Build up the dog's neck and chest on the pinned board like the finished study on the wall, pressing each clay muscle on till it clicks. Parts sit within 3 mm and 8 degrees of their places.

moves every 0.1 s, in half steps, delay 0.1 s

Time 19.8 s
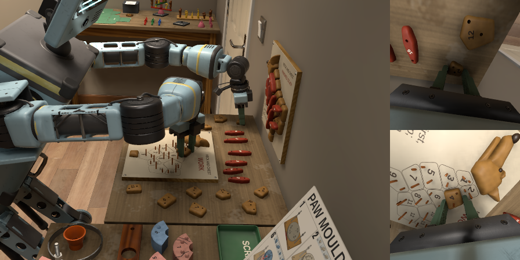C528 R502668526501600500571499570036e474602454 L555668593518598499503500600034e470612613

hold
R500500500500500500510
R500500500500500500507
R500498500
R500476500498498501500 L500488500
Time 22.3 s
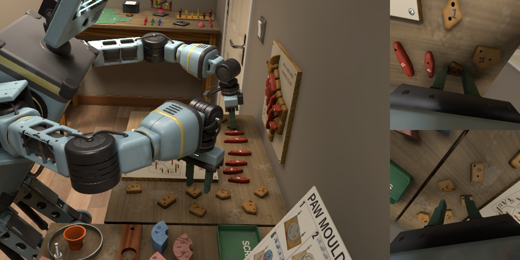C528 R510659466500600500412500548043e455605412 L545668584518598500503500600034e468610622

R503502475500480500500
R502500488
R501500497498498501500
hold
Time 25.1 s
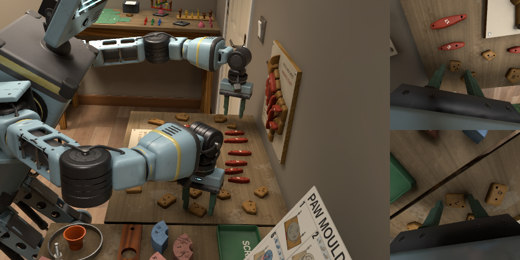C528 R511671459500600499405500531059e452610409 L544657582500600500405500532046e471606608

hold
hold
R500500500500500500460 L500512500
R500500500500500500460 L500526500
R500500500500500500460 L500540500500502500500
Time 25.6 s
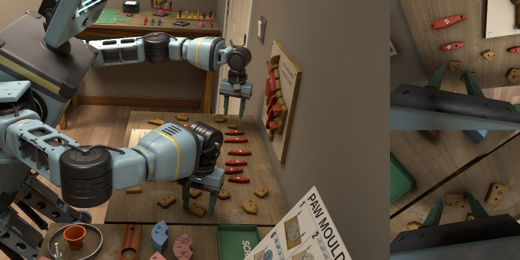C528 R511671459500600499405500531058e452610409 L544658582500600500405500532046e471606608

R500500500500500500460 L500546500
R500500500500500500490 L498538501
R500500500500500500490 L500524500
R500500500500500500490 L500512500
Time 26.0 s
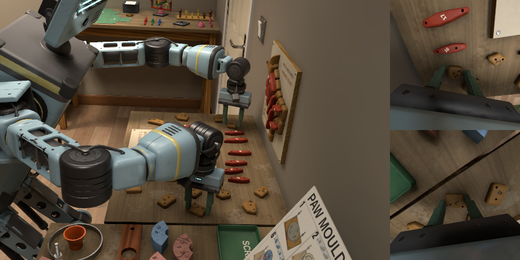C528 R511671459500600499405500531044e452610409 L544667582500600500406500533046e471611609

hold
hold
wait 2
L500500500500500500460
L500500500500500500460
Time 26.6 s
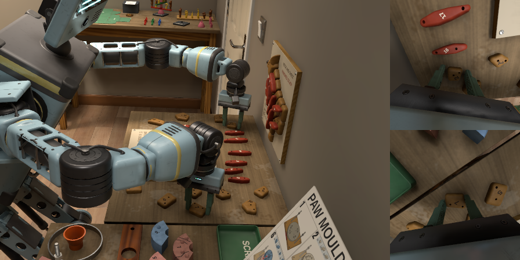C528 R511671459500600499405500531044e452610409 L544669582500600500406500533046e471612609

L500500500500500500460
L500500500500500500490
L500490500500500500490
L500474500500500500490
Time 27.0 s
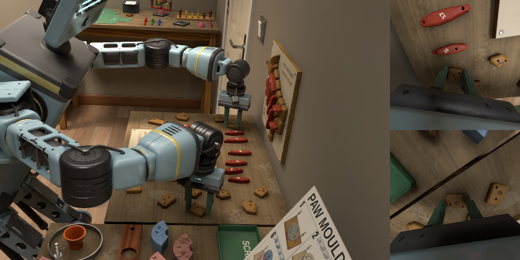C528 R511671459500600499405500531044e452610409 L544668582500600500406500533034e471612609

L498456496500502500500
L491440489500510500500
L476442469500516500500e492462512
L456460444500520500500e491464521
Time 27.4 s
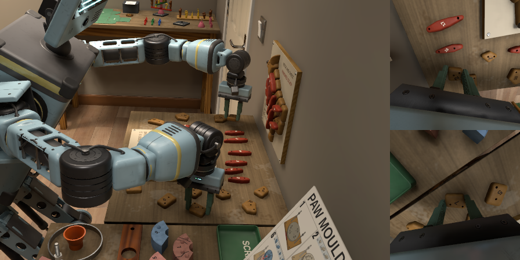C528 R511671459500600499405500531044e452610409 L542658580501600500407501538034e471607609

L438480426500522500500
L429494416499522503500
L427500411499524503500
L426504407498524501500
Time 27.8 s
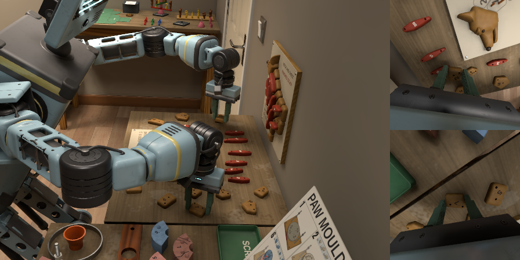C528 R511671459500600499405500531044e452610409 L529654564500600500415500552034e469602613

L426502409498524501500e501488482
L427502411500524500500
L432502417500522500500
L442504431501520502500
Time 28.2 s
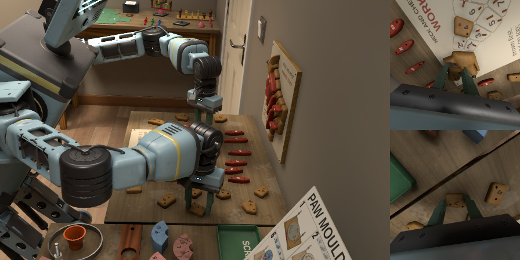C528 R511671459500600499405500531044e452610409 L513655544501600500426501567034e470600609

L457502448499514503500
L473500466498508501500
L486502482500504500500
L495506493500502500500
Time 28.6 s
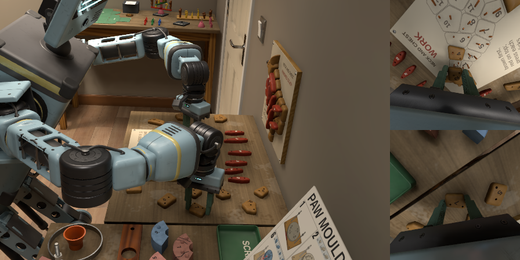C528 R511671459500600499405500531044e452610409 L504655534500600500433500574034e471600604

L499508498
L501508502
hold
hold
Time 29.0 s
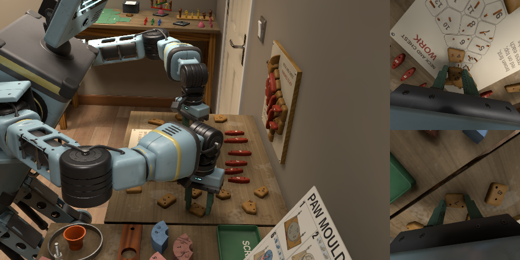C528 R511671459500600499405500531044e452610409 L504657533500600500433500574034e471601603

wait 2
L500504500
L501506502500498500500
L501510502
L500512500
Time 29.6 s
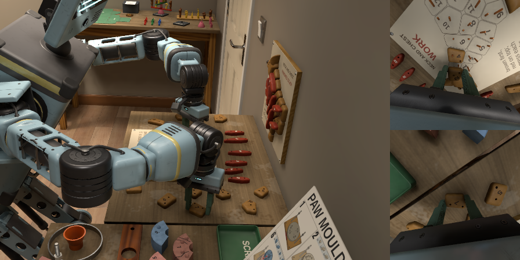C528 R511671459500600499405500531044e452610409 L504658533500600500433500574034e471601603

L500516500
L500516500
L500518500e501498497
L499516498e500498500
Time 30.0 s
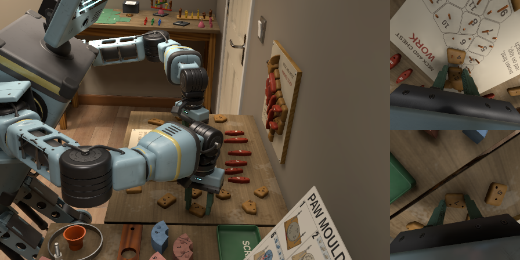C528 R511671459500600499405500531044e452610409 L504661534500600500432500574034e471603603

L499508498e500506500
L500502500e502502499
Le499500498
hold
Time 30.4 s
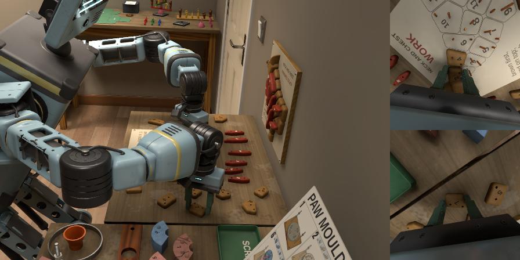C528 R511671459500600499405500531044e452611409 L504663533500600500432500574034e471603603

L500500500
hold
hold
L500500500502500499510
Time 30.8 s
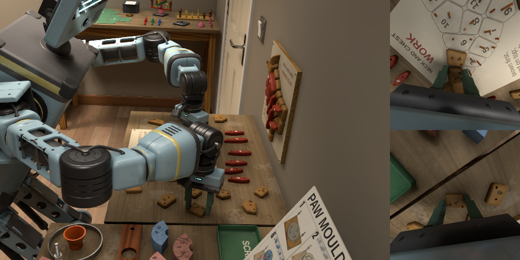C528 R511671459500600499405500531044e452610409 L504663533500600500432500574034e471603603

L500500500502500499506
hold
hold
L500492500
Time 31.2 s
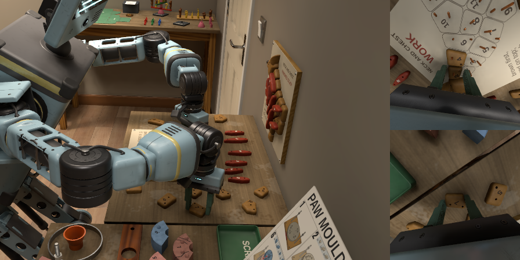C528 R511671459500600499405500531044e452610409 L504663533500600501432500574040e472603603

L500478500
L503476503
L507488508
L507498508
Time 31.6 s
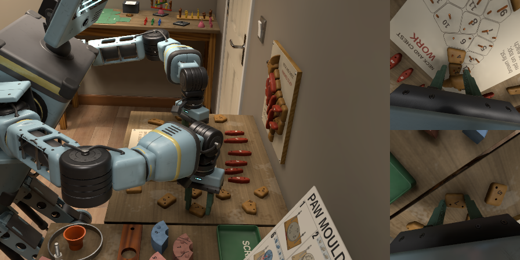C528 R511671459500600499405500531044e452610409 L505659534500600501432500574040e471602603

hold
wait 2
L500500500500500500478
hold
hold
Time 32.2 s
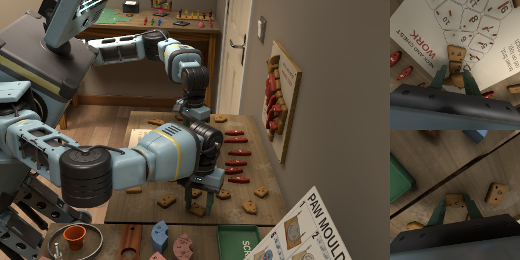C528 R511671459500600499405500531044e452610409 L505659535500600501432500574039e471602603

hold
hold
hold
L500506500
L500514500
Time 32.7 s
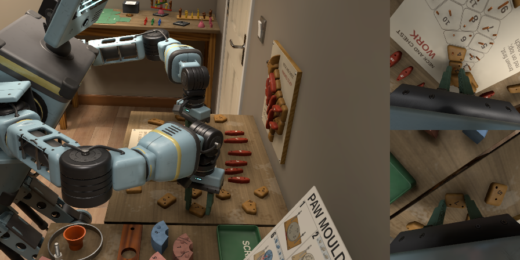C528 R511671459500600499405500531044e452610409 L505659535500600501432500574018e471602603

L500520500
L500522500
L498522501
L497522499
